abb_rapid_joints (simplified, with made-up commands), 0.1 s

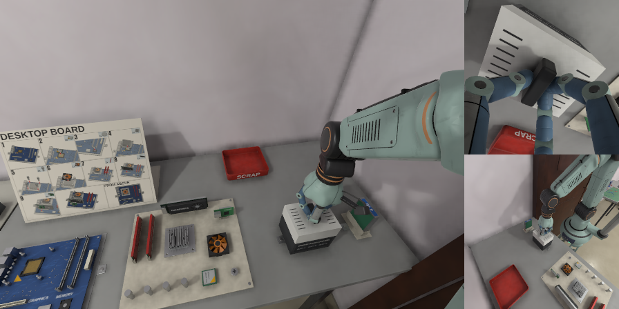R joints 18 -4 126 5 48 -107, 309 -102 131, 0 0 -100, 7 100 0, 9, tips 0 -18 145, 6 8 142, -6 8 142. Torso joints 176. Base. Camera 60 189 633, 72 -19 -67, -25 -97 0
MoveAbsJ [18.3,-3.5,125.8,4.8,47.7,-107.4], v10, fine, tool0;
g_MoveTo 8.6;
Set_thumb [0.0,-17.6,145.4];
Set_index [5.6,7.9,141.9];
Set_middle [-5.6,7.9,141.8];
Set_torso [176.4];
Set_base [0.0,0.0,0.0];

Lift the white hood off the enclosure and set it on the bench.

MoveAbsJ [18.3,-5.3,124.2,4.6,51.1,-107.1], v100, fine, tool0;
g_MoveTo 24.8;
Set_thumb [0.0,15.8,122.2];
Set_index [-14.4,-17.1,118.9];
Set_middle [14.4,-17.1,118.8];
